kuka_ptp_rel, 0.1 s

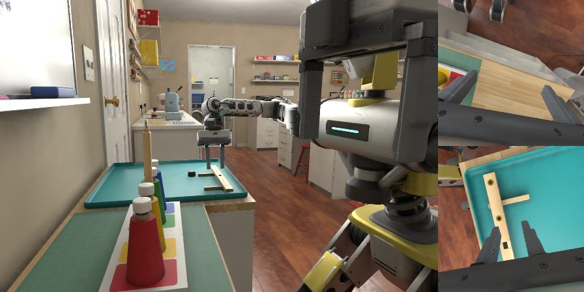R joints 83 110 -79 118 -67 88 -74, 263 -419 70, 4 33 -94, 99 -12 0, 36. L joints 138 57 -101 108 125 -110 55, 340 253 269, 0 0 -100, 0 100 0, 110. Torso joints 226. Base. Camera 535 459 304, -30 -94 -18, -95 31 0

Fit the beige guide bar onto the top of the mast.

R: PTP_REL {A1 -0.57, A2 1.69, A3 -0.62, A4 0.39, A5 -1.59, A6 -0.47, A7 -1.37}
